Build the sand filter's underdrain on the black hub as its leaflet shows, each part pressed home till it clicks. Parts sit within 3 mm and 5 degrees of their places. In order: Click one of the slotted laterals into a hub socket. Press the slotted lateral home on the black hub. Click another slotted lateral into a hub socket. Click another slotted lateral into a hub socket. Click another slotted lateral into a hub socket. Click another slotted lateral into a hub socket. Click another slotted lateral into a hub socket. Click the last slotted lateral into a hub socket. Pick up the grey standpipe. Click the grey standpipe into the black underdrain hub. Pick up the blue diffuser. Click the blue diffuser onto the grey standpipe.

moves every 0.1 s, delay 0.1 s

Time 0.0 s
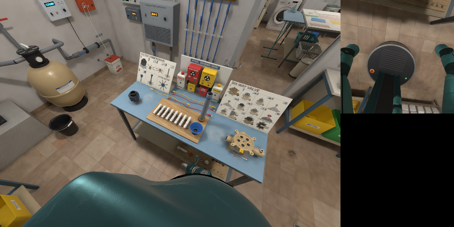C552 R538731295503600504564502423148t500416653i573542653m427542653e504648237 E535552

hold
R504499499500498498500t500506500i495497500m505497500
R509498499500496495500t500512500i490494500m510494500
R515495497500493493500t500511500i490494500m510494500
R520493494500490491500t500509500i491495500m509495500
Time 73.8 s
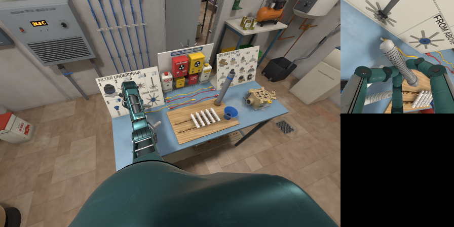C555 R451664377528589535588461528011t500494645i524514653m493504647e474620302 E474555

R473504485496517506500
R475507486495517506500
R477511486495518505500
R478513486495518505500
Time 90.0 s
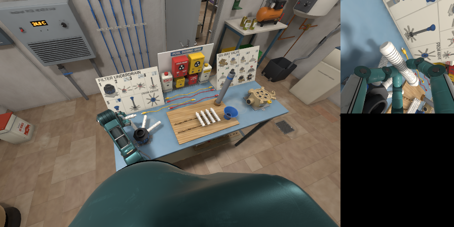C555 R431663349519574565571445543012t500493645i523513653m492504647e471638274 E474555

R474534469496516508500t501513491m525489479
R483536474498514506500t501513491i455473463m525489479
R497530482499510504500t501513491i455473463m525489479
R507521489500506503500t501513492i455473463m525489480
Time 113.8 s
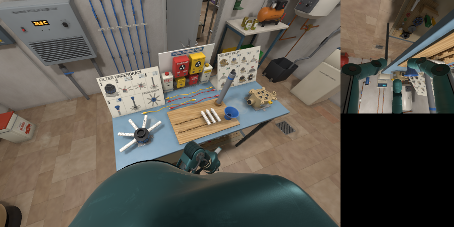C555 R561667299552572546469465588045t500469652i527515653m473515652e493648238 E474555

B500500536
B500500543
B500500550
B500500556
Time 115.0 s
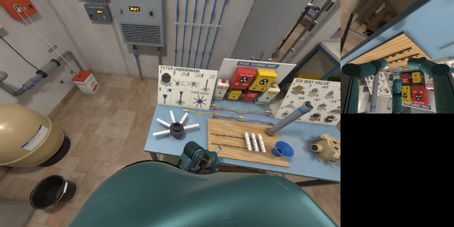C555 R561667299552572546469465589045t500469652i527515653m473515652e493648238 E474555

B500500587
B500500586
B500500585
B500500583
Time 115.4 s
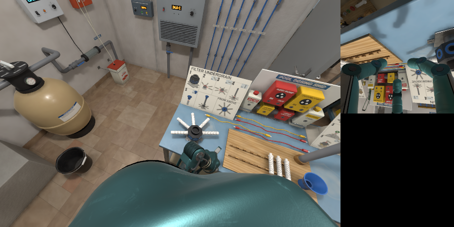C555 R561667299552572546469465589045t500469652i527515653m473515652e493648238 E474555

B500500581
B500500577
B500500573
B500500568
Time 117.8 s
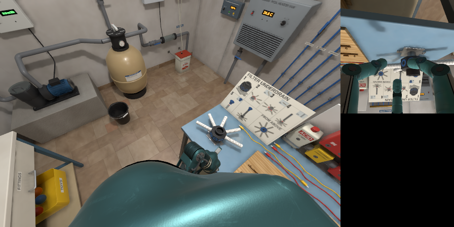C555 R561667299552572546469465589045t500469652i527515653m473515652e493648238 E474555

B442500500
B450500500
B459500500
B470500500
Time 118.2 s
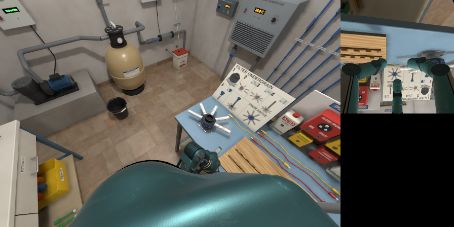C555 R561667299551572547469465588045t500469652i527515653m473515652e493648237 E474555

B482500500
B494500499
B500500494
B501500485
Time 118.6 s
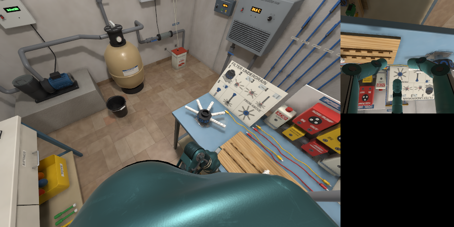C555 R561667299551572547469465588045t500469652i527515653m473515652e492648239 E474555

B500500475
B500500466
B500500457
B500500449
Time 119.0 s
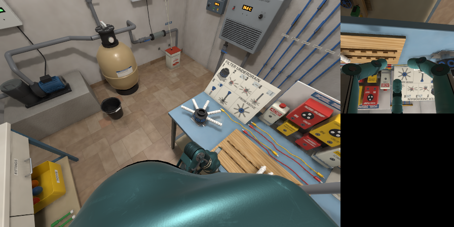C555 R561667299552572546469465589045t500469652i527515653m473515652e493648238 E474555

R500500501 B500500441
B500500435
B500500429
R501500499 B500500424
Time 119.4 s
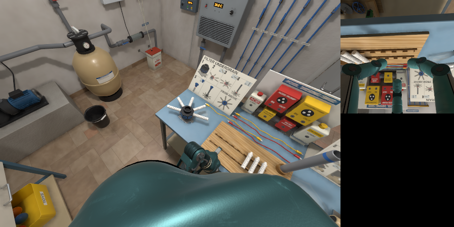C555 R561667299552572546469465589045t500469652i527515653m473515652e493648238 E474555

B500500420
B500500418
R500500500500501500500 B500500416
B500500415
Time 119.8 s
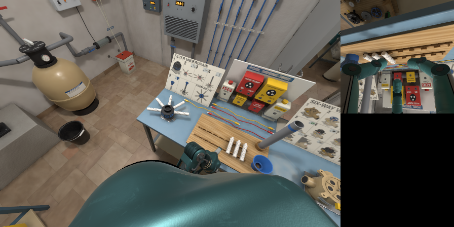C555 R561667299552572546469465588045t500469652i527515653m473515652e493648238 E474555

B500500415
B500500417
B500500420
B500500424
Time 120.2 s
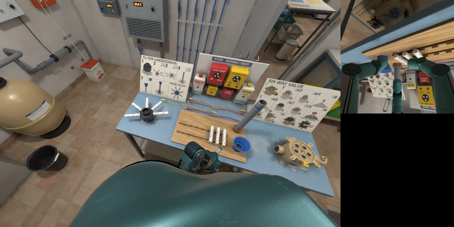C555 R561667299552572546470465589045t500469652i527515653m473515652e493648238 E474555

B500500428
B500500434
R499500500 B500500441
B500500449
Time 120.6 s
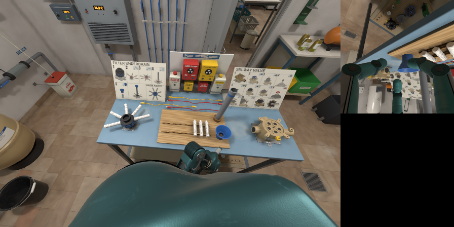C555 R561667299552572546470465589045t500469652i527515653m473515652e493648238 E474555

B500500457
B500500465
B500500474
R499500500500499500500 B500500484
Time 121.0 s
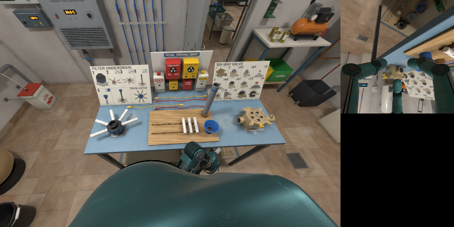C555 R561667299552572546470465589045t500469652i527515653m473515652e493648238 E474555

R499500501
hold
hold
hold
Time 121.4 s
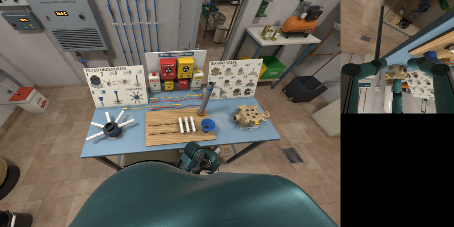C555 R561667299552572547469465588045t500469652i527515653m473515652e493648238 E474555

B500500500
R500495500e500495500
R500487500e500487500
R500479500e500480500
R500474500e501478501
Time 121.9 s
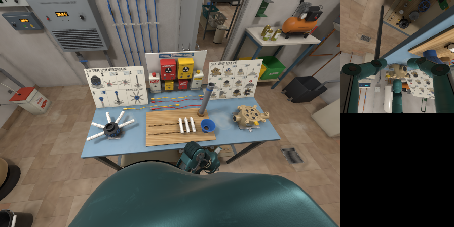C555 R561667299552572546469465588045t500469652i527515653m473515652e493647238 E474555

R500473500e501478502
R500476500e501478501
R500479500e500478500
R500483500e499478498
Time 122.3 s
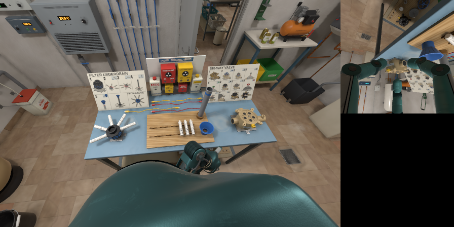C555 R561665299552572547469465588045t500469652i527515653m473515652e493648239 E474555

R500491500e498484497
hold
hold
hold
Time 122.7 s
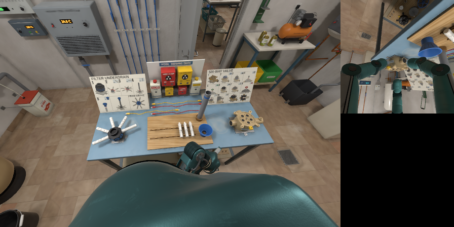C555 R561667299552572546469465588045t500469652i527515653m473515652e493648238 E474555

hold
R497504509499498500500
R493508518498496500500
R485511527498492499500
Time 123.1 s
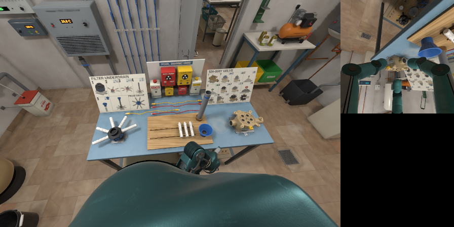C555 R560668301551572547468466588045t500469652i527515653m473515652e494648239 E474555

R478513533498490498500
R473514536497489498500
R471514538496489499500
R471513539497487498500
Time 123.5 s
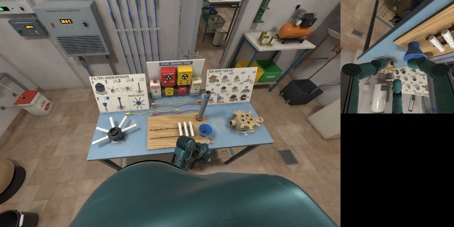C555 R552673313547573550457470585045t500469652i527515653m473515652e496648241 E474555

R472513540499486497500
R473513539501485495500
R472513539501485495500
R470516536498488497500
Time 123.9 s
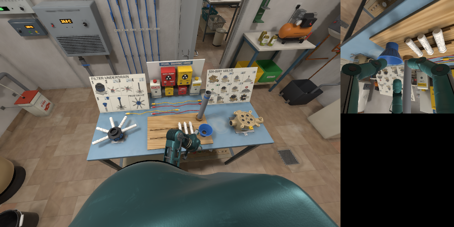C555 R540679330540572556440475576045t500469652i527515653m473515652e497648247 E474555

R469519534495492498500
R467521531490497499500
R467521527486501500500
R472516521485504500500
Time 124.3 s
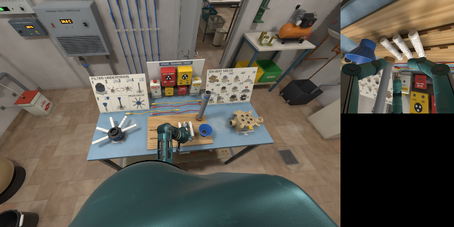C555 R527687345537575555430483570045t500469652i527515653m473515652e496646259 E474555

R478511514486505499500
R486509510490504499500
R494509507493502499500
R499507504
